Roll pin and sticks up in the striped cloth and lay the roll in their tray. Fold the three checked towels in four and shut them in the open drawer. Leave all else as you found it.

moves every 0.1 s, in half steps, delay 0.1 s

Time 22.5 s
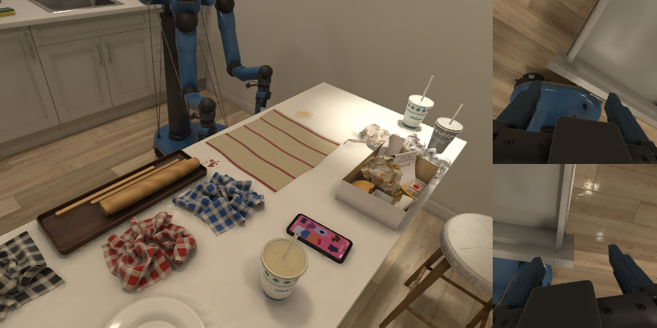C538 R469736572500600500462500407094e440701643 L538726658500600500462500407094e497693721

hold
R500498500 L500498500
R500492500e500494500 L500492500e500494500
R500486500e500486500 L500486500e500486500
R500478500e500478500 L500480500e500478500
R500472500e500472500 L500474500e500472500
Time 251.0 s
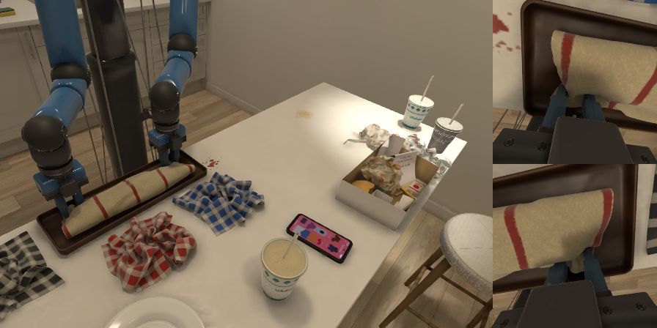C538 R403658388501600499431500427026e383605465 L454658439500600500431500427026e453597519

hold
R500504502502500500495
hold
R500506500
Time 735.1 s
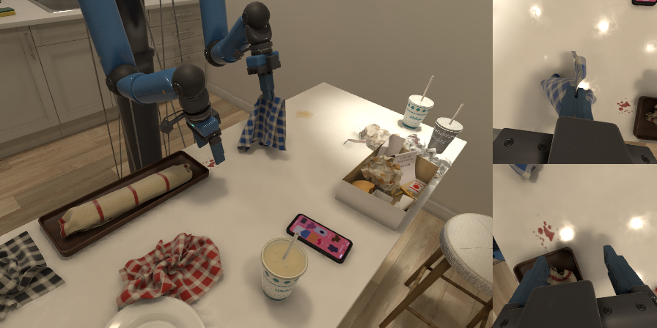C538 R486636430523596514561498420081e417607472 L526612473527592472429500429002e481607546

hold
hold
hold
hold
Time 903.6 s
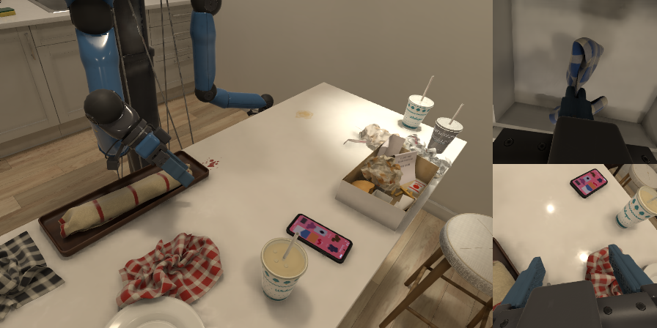C538 R474627394574566489526457414094e411647450 L541741603505600499432503426003e467660574

hold
hold
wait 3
R500504500 L500504500
R500516500e500518502 L500516500e500516500
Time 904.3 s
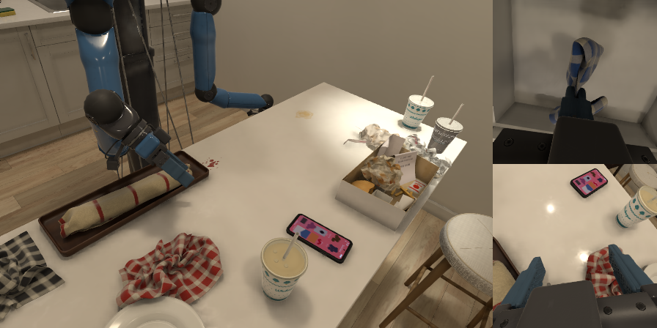C538 R474628394574566489526457414094e411647450 L541742603505600499432503426003e468660574

R500530500e500532502 L500530500e498532500
R500534500e500538500 L500534500e498538498
R500524500e500528500 L500524500e498528498
R500510500 L500512500
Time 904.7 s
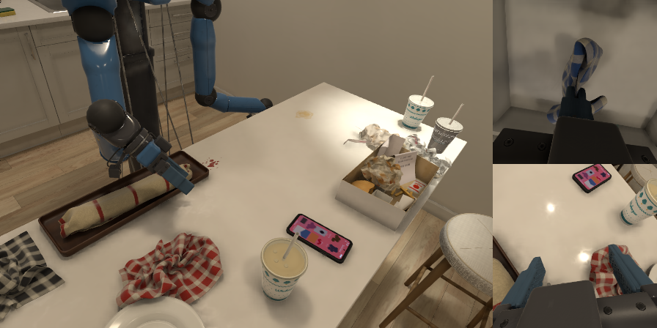C538 R474634394574566489526457414094e411653450 L541748603505600499432503427003e468666574

hold
hold
hold
hold
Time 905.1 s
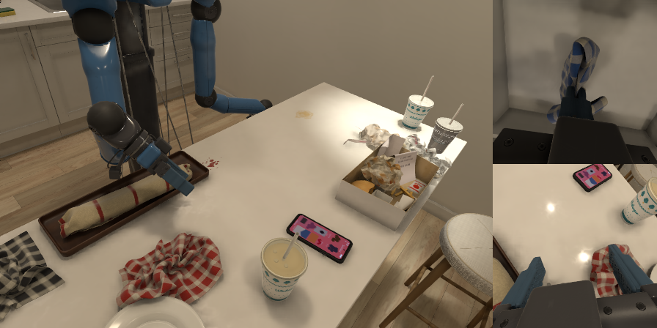C538 R474634394574566489526457414094e411654450 L541749603505600499432503426003e468667574

hold
hold
hold
hold
L504504506502500498500
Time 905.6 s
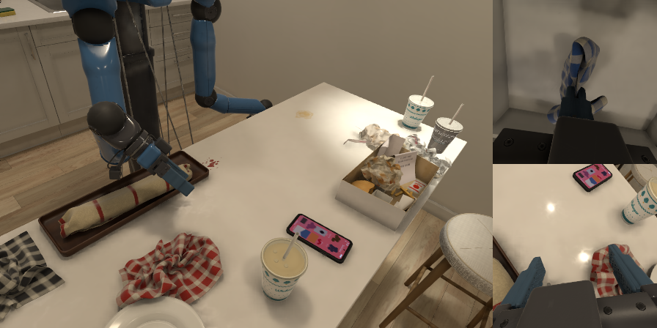C538 R474634394574566489526457414094e411654450 L541749603505600499432503426003e468667574

L511508511
L517514517502500498500
L519520521504498498500
L521522523504498496500
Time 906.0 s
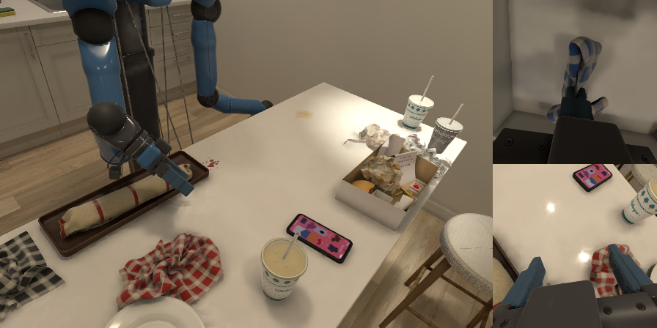C538 R474634394574566489526457414094e411654450 L544752607506600502433505426003e471667575

L521524521504500496500
L521524521504500496500
L521524521506500496500
L519524521506500494500
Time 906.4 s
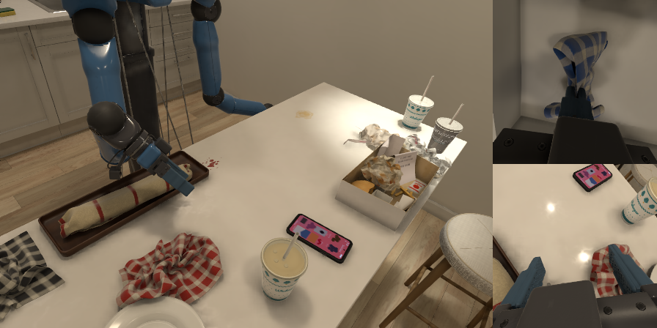C538 R474634394574566489526457414094e411654450 L549758611509599505433510427003e477667578

L519524521506500494500
L519526521506498494500
L519526521508498494500
L517526521508500496500
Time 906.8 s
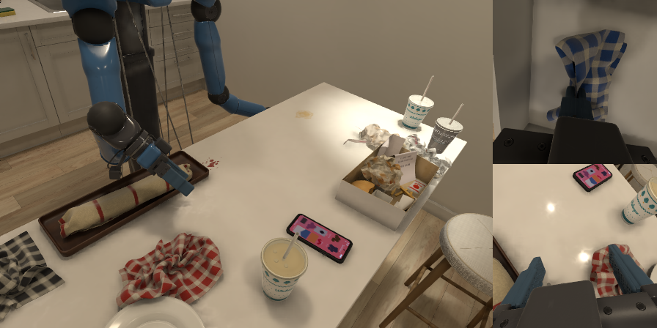C538 R474634394574566489526457414094e411654450 L553764616514599509434516427003e482666581

L519526521506500494500
L519526521506500494500
L519526519508500494500
L517524517
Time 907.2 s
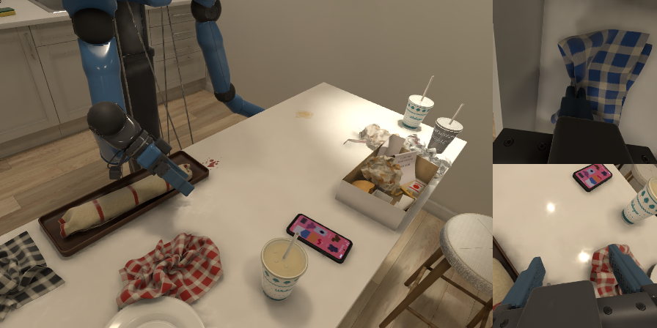C538 R474634394574566489526457414094e411654450 L557770621518597514434523428003e490664584

L511522513504500496500
L507516510
L504510504
hold
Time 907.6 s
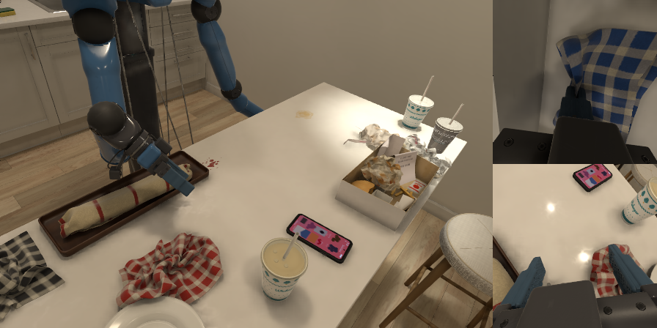C538 R474634394574566489526457414094e411654450 L559773623520597516435525428003e496661588

L500500500
hold
hold
L500500500500498500519
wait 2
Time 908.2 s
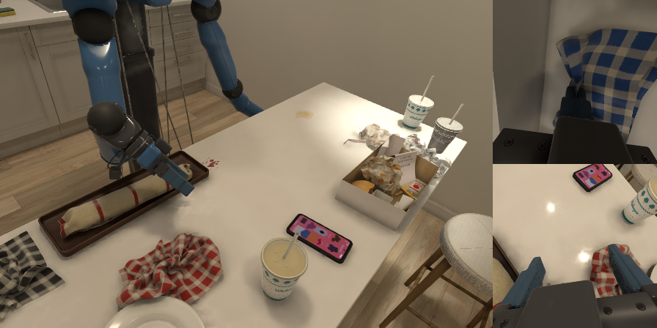C538 R474634394574566489526457414094e411654450 L559774623520597516435525428003e496661588

hold
hold
hold
hold
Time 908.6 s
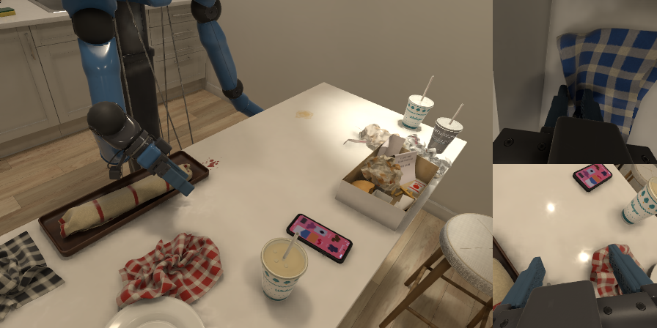C538 R474634394574566489526457414094e411654450 L559774623520597516435525428022e496661588

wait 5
L504494504
L508486508
L506474508
L498462504500500502500
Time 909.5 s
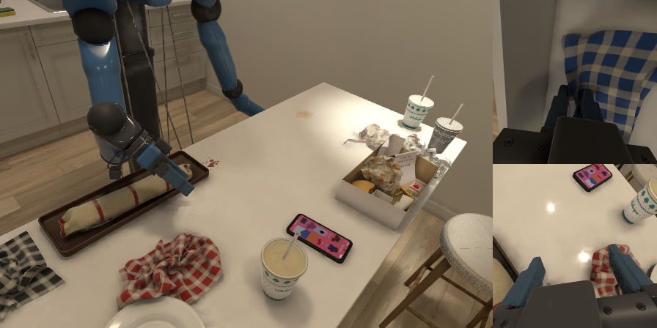C538 R474634394574567489526457414094e411654450 L561770624520597516435525428022e495662587

L490454501500502504500
L486448499500502506500
L482448499498500506500
L480452499498500508500
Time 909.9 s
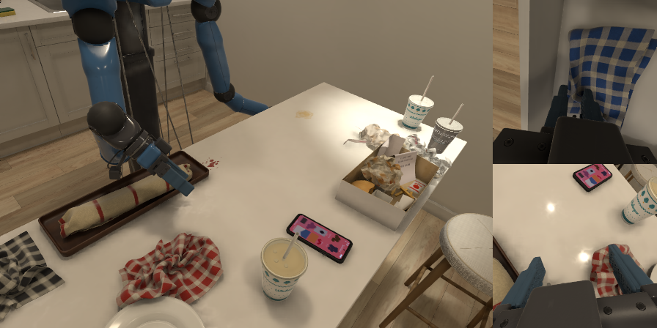C538 R474634394574566489526457414094e411654450 L558759624516597515434522428022e485665583

L476454501499500510500
L474454501499500510500
L470456502498500508500
L468458504498498508500
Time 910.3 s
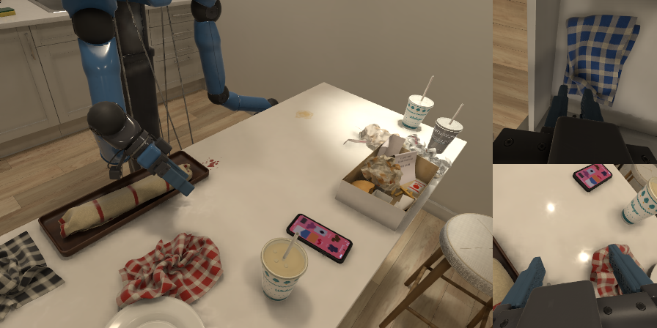C538 R474634394574566489526457414094e411654450 L553750624510598514433518428022e481666581

L472466504498498508500
L480476503498500506500
L488488501
hold
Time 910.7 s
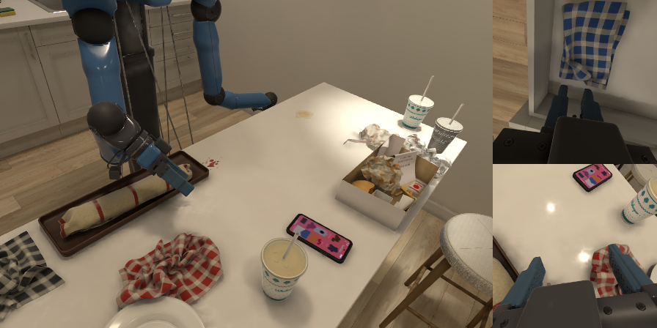C538 R474634394574566489526457414094e411654450 L547744624506599513432514428022e476667579

hold
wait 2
L498506494500494498492
L493512484502488498500
L489520477504482496500
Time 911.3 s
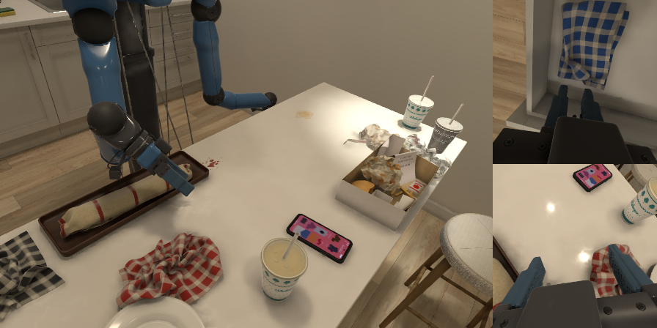C538 R474634394574566489526457414094e411654450 L547745623506599514436514425015e475667578

L488526473506478494494
L488528471506476494500
L488530473506474494497
L489532479506474494500
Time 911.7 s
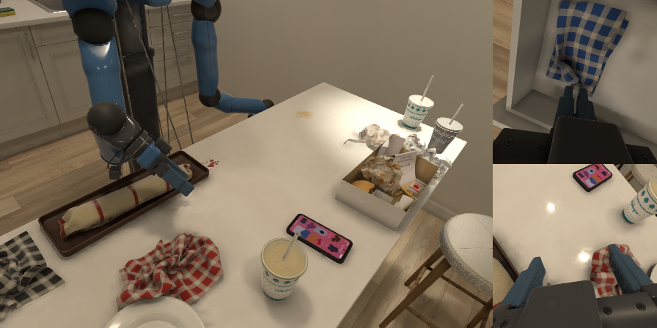C538 R474634394574566489526457414094e411654450 L544751617507598520452521415001e471667575

L491534482504474494500
L493534486504474494500
L496534492506476494500
L498538496506478496500
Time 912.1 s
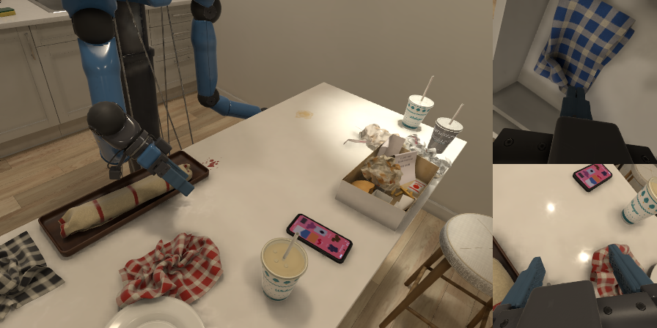C538 R474634394574566489526457414094e411654450 L543759614507597525470526408001e471667575

L498542500506480498500
L500544502506482498500
L498546504508484498500
L498536504508486498500
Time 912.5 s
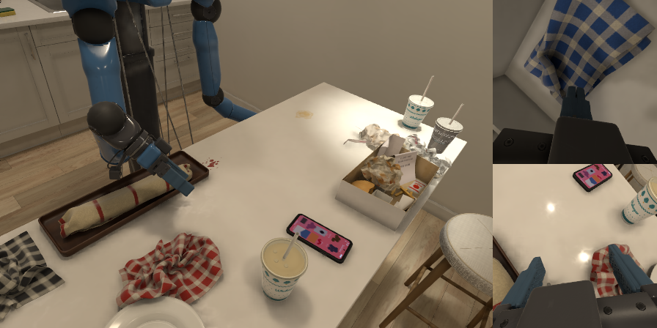C538 R474634394574566489526457414094e411654450 L542769614505595531484531406001e477667577

L498522506504490498500
L501512518502494500500
L504506532
L506504540
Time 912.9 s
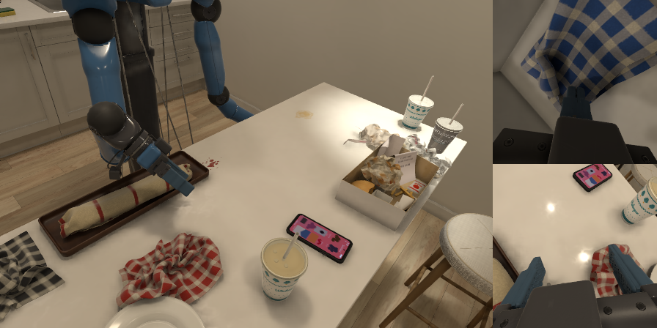C538 R474634394574566489526457414094e411654450 L543772617504594534489534407001e481666578

L506502544
L506500542
L506498540
L504498536
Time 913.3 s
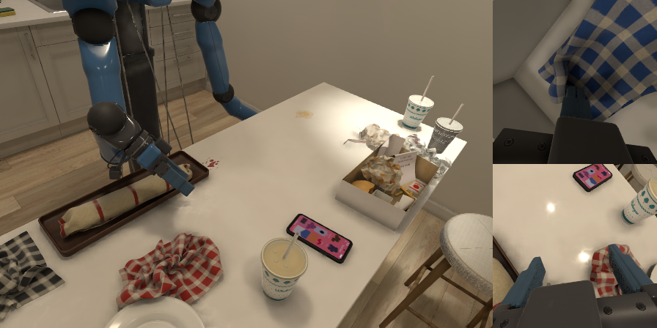C538 R474634394574566489526457414094e411654450 L544773626504594533489533406001e486665582

L506498536
L506498538
L508498540
L508498538
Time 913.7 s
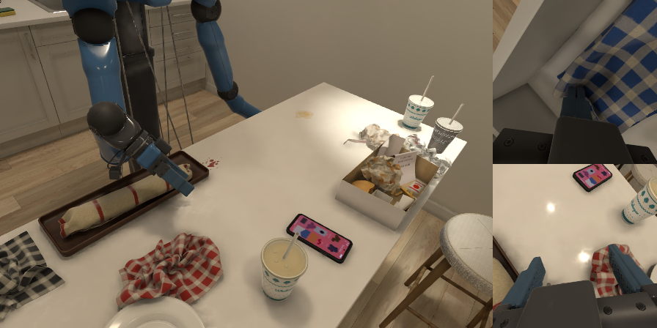C538 R474634394574566489526457414094e411654450 L545773636504594533489533406001e493662588

L508494536
L505480524498500500500
L502468508496500500500
L502454498496502500500
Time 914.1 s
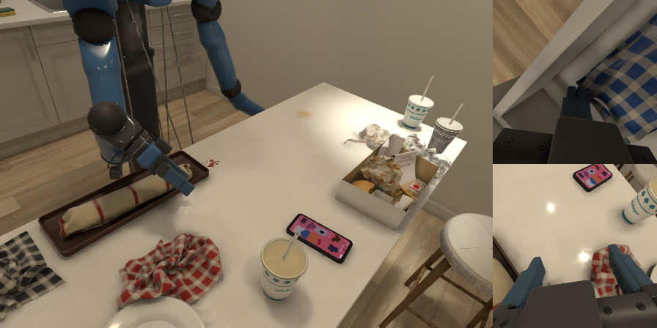C538 R474634394574567489526457414094e411654450 L547769641504595532489532406001e492662589

L500444494494506502500
L499446490492514502500
L501452486492520502500
L501456482492524502500
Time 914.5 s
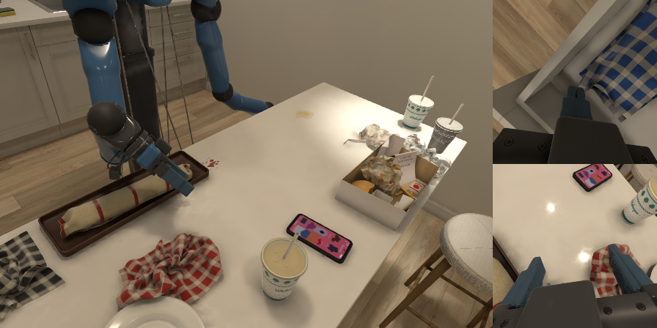C538 R474634394574566489526457414094e411654450 L547757638505596526479527406001e484665584

L499458480490526505500
L497460476490526505500
L496464470490524503500
L496466466490524503500
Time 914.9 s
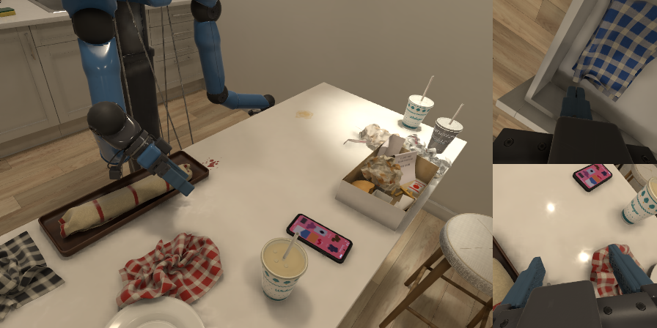C538 R474634394574566489526457414094e411654450 L546748633507598518461520410001e478666581

L496468466492524504500
L496476470494520502500
L497484478494514502500
L497492488
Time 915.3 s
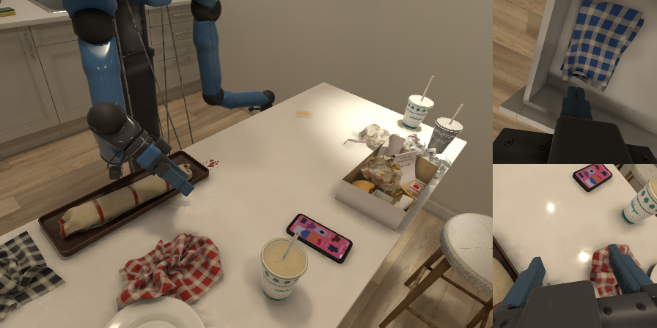C538 R474634394574566489526457414094e411654450 L546743627507599512447514416001e475667578

L500498496498502500500
hold
hold
hold
R500494500 L500494500
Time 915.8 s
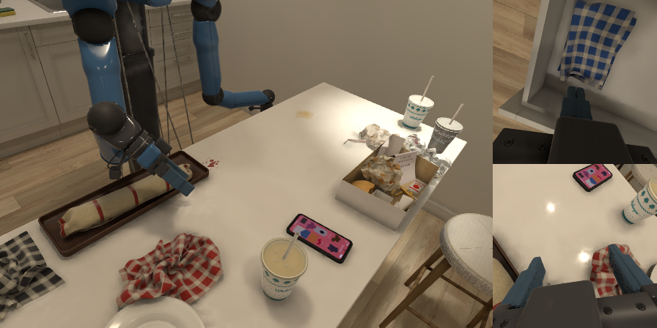C538 R474634394574566489526457414094e411654450 L546742626508599511446513417001e475667578

R500486500e498488502 L500486500e500486500
R500474500e498474504 L500476500e500472500
R500464502e498464504 L500466500e500462500
R498458502e500460502 L498458500e500460500
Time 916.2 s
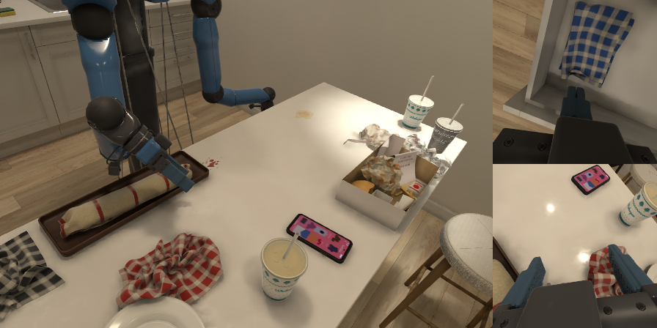C538 R474629394574566489526457414094e411649450 L546737626508599511447513417001e475662578

R498450500e500456496 L500448500e498458498
R500448500e502456494 L500448500e498458498
R500454500e500458498 L500454500e500460500
R500458500e500460500 L500460500e500460500
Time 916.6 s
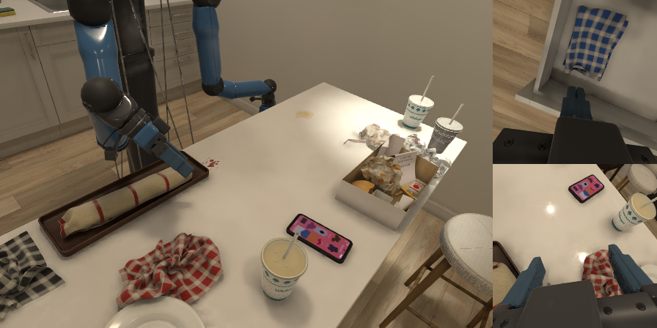C538 R474618394574566489526457414094e412639449 L546726626508599511447513417001e475652578

R500458500e500460500 L500460500e500460500
R500460500e498462502 L500460500e500460500
R500460500e498462502 L500460500e500460500
R500458500e500460500 L500458500e500460500
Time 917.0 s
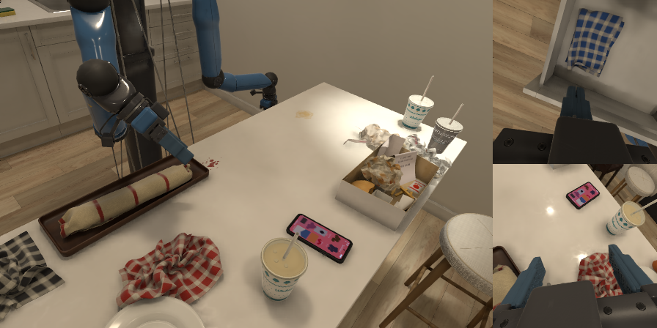C538 R474609394574566489526457414094e412630449 L546717626508599511447513417001e475644578

R500460500e500460502 L500460500e500460500
R500460500e498460502 L500460500e500460500
R500458500e500460502 L500458500e500460500
R500460500e498460502 L500460502e500460500
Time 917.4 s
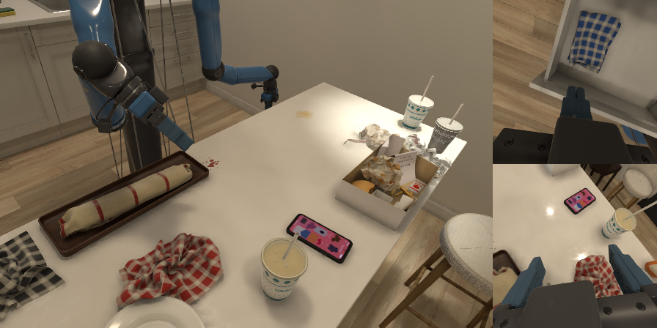C538 R474601394574566489526457414094e412623449 L546709626508599511447513417001e475637578

R500462500e498462504 L498462500e500460500
R500460500e498460502 L500458500e500460500
R500458500e500460500 L500458500e500460500
R500458500e500460500 L500460500e500460500
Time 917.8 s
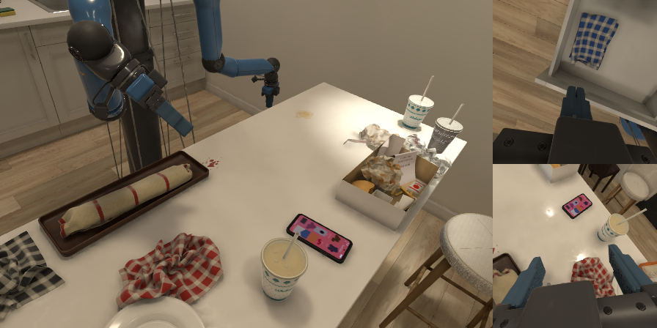C538 R474591394574566489526457414094e412612449 L546699626508599511447513417001e475625578

R500460500e498460502 L500460500e500460500
R500460500e498462502 L500460500e500460500
R498462500e498462504 L500464500e500460500
R498470500e496464508 L500470500e502460502
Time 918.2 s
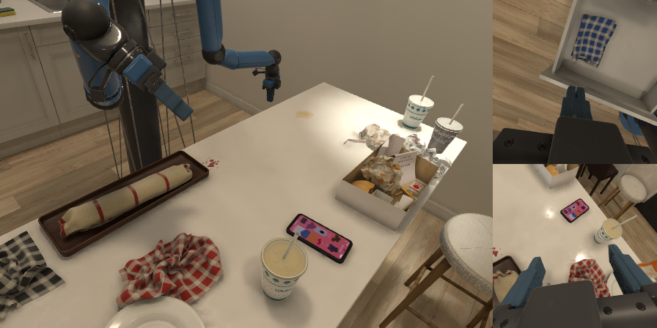C538 R474584394574566489526457414094e412605449 L546692626508599511447513417001e475619578

R500480500e496474508 L500478500e502468502
R500490500
hold
L500498500
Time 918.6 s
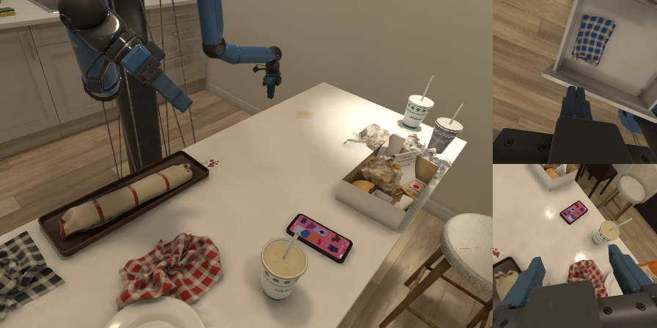C538 R474580394574567489526457414094e411600450 L546688626508599511447513417001e475612578

hold
hold
R500502502500502500495 L498476500500502498520
R502506504502504502500 L500450498500504498500
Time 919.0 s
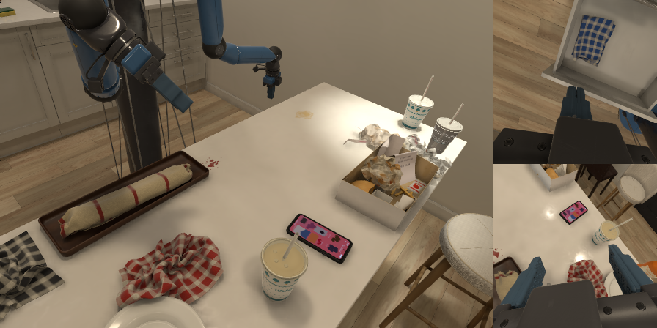C538 R474580394574567489526457414094e411600450 L546686626508599511446514417001e474613578

R504512508504506504500 L500424492500506496500
R504516508504508506500 L499408484502508494500
R504516508504508506500 L499406478502510494500
R504516508504508506495 L500408472500510494500
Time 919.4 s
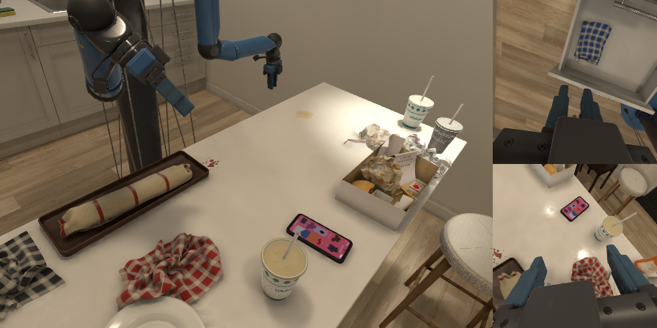C538 R475583395571570487523460411089e412601453 L545668623513599511442517420021e469613575

R507516510504508506500 L500414468500510494500
R507516512504508508495 L500422466500510494500
R505518510504508508500 L498430462500510496500
R505518510504508506495 L500436458500510496516
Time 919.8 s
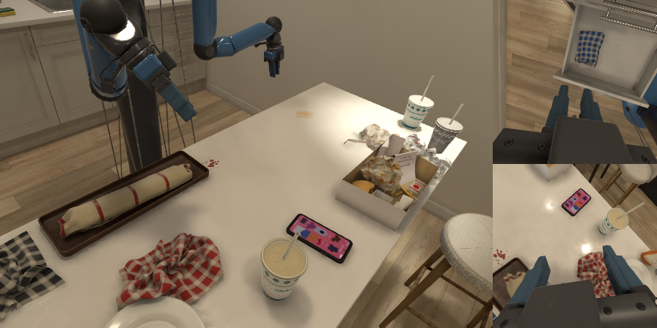C538 R477588397566574485519465408079e413602455 L545650615518598511437520425021e466613573

R505516510504510506500 L501442452498510492500
R505516512504510506495 L501448446497510490500
R507518512504508506500 L501452436495510490500
R507518512504508506495 L504456426495510490500
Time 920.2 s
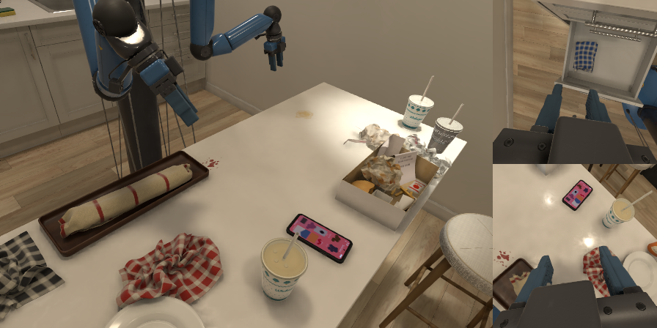C538 R478591400562577483514468406069e414603458 L545638603525596507433523430037e462613572

R507518512504508506500 L503460416495510490500
R505518512504508508500 L505462410495510490500
R505518512506508508500 L505466408495510488500
R505518512506508506500 L503472408495510490500
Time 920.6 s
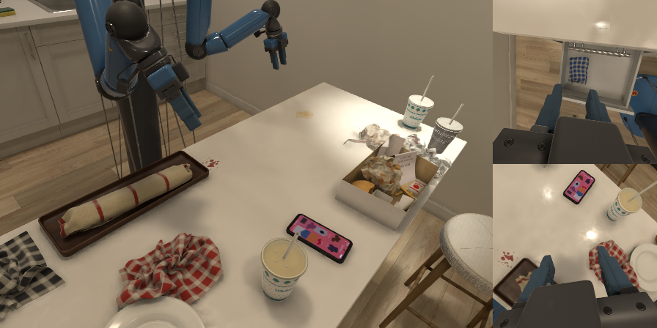C538 R479596402556581483510473404064e415604461 L546630584533594503430527434037e457612572

R507518512504508506500 L501478408494510494500
R507516514504508506495 L501484410494510496500
R507516514504508506500 L501486412494510500500
R507518514504508506500 L501488410492510504500
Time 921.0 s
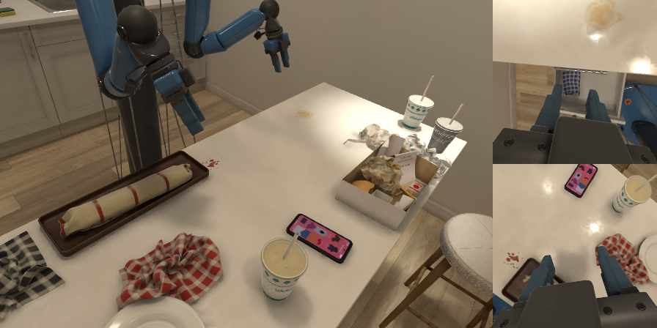C538 R480600405552584482505476403064e416605463 L546625564536593498426527439037e458613575

R507518514504508506500 L501490408492510504500
R507518514504508506495 L501490408492512504500
R505520514504508508500 L499490408492512506500
R505520514504508508495 L499492406492510506500
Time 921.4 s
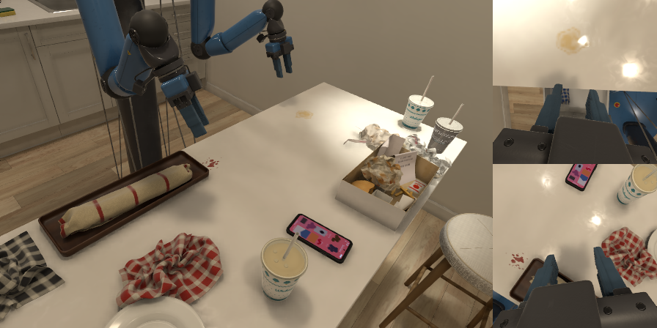C538 R482604408546587482500480402054e417605466 L546623544532594490420521444037e466613574

R507518514502508506500 L497492406494510506500
R507518516502508506495 L495494406494512506500
R507518516504508506500 L491494408492512504500
R507518516504510506495 L489496410492510504500
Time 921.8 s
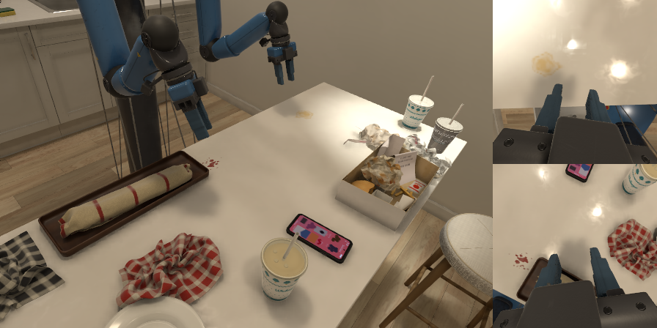C538 R483608411541589481494482402044e417606468 L545622523527595484415516450037e475612568

R505518516504508508500 L487498411494510504500
R505518516504508508497 L485498413496510504500
R507520518504508506500 L481498413498510504500
R507520518504508506500 L479498413500510502500
